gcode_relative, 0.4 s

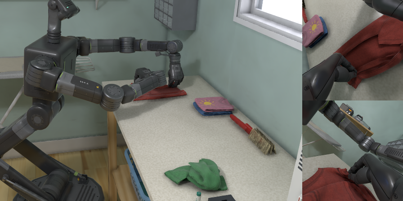R 414 195 919, -37 50 -79, -47 63 62, 0, tips 14 38 125, 20 51 126, 4 50 126, -13 47 122, -28 49 109. L 593 282 887, -22 42 -88, -41 78 47, 0, tips 13 -42 125, 20 -49 125, 4 -52 126, -13 -47 122, -28 -49 109. Base. Camera 677 -1661 1638, -9 91 -40, 99 11 3

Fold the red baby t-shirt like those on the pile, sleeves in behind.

T1 G91 G1 X1.2 Y-1.5 Z-0.5 A-0.3 B-0.3 C0.5 S0.0
